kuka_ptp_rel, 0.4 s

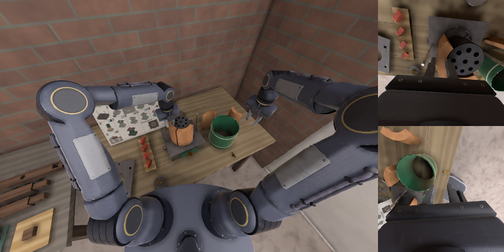R joints -4 13 -18 96 -17 67 46, 426 -344 1105, 0 -1 -100, -80 -60 0, 32. L joints -5 41 23 90 -37 65 66, 489 74 1028, 0 0 -100, 37 -93 0, 25. Torso joints 588. Base. Camera 46 -5 1593, 60 -4 -80, -6 -100 0

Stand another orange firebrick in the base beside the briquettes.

L: PTP_REL {A1 0.01, A2 0.57, A3 -0.34, A4 0.19, A5 -0.29, A6 -0.72, A7 0.17}
L: GRIP(0.0)
